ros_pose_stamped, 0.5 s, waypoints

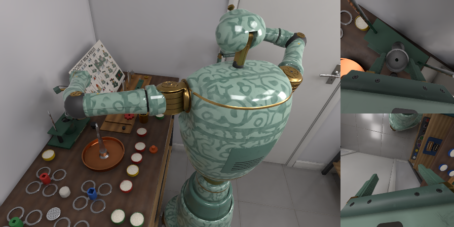R 404 -198 283, 0 0 -100, 0 100 0, 110. L 387 650 137, 4 41 -91, 100 -8 1, 60. Base. Camera -535 432 892, 71 -23 -67, -28 -96 4
right_pose: {position: {x: 0.4040, y: -0.1976, z: 0.2830}, orientation: {x: 0.000, y: -1.000, z: 0.000, w: 0.001}}
right_gripper: {position: 0.1100}
left_pose: {position: {x: 0.3873, y: 0.6504, z: 0.1372}, orientation: {x: -0.718, y: -0.664, z: -0.155, w: 0.139}}
left_gripper: {position: 0.0597}
base: {forward: 0.0000, left: 0.0000, turn_left: 0.000}

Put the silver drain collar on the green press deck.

right_pose: {position: {x: 0.4038, y: -0.1980, z: 0.2830}, orientation: {x: 0.000, y: -1.000, z: 0.000, w: 0.000}}
left_pose: {position: {x: 0.3896, y: 0.6812, z: 0.1332}, orientation: {x: -0.718, y: -0.663, z: -0.156, w: 0.143}}
left_gripper: {position: 0.0493}
